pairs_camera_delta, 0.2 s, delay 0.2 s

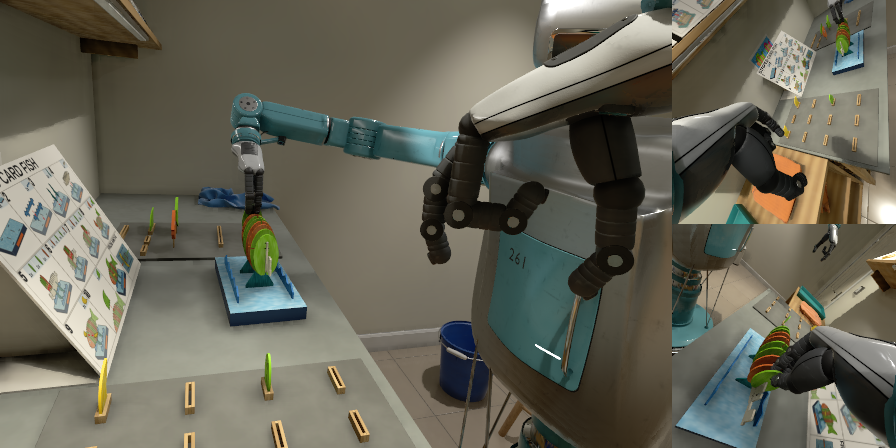R -178 -37 902, -7 98 20, 23 21 -95, 0, tips 15 40 125, 25 53 126, 6 56 125. L 103 23 254, -10 95 28, 92 20 -35, 44, tips 15 -6 121, 15 -87 122, 6 -44 74. Base. Camera 399, 9 -96 -28

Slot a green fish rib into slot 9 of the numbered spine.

R: position x=+0 y=+5 z=+2 rotation rx=-0.1 ry=+0.0 rz=+0.0 grip=+1 thumb thumb_x=+1 thumb_y=+0 thumb_z=+0 index index_x=+0 index_y=-1 index_z=+0 middle middle_x=-1 middle_y=-2 middle_z=-1 | L: position x=+0 y=-1 z=+0 grip=+1 thumb thumb_x=+0 thumb_y=+0 thumb_z=+0 index index_x=+0 index_y=+0 index_z=+0 middle middle_x=+0 middle_y=+0 middle_z=-1 | base forward=+0 left=+0 turn_left=+0.0
